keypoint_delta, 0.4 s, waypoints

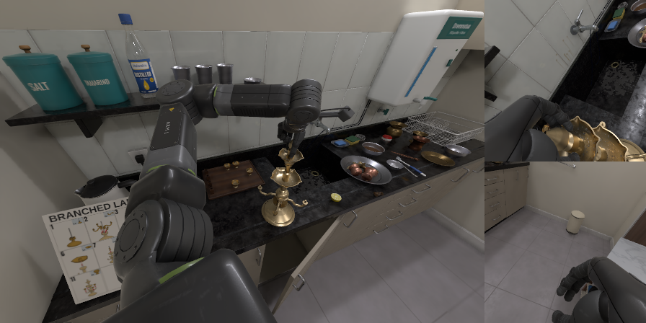R 486 445 -643, -10 94 32, 96 0 29, 19, tips 15 30 124, 23 64 125, 7 64 125, -10 40 66, -22 39 59. L 169 311 460, 0 100 0, -18 0 -98, 29, tips 15 -25 124, 24 -69 125, 6 -69 125, -10 -41 66, -21 -39 59. Base. Head 57 38. Camera 666, 0 61 79, 100 0 0

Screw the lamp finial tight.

R500500500500500500500500500t500500500i500499500m500500499r500500500l500499499 L500500500501500512497500488t500493500i500507500m500507500r500500499l500500500 B500500500
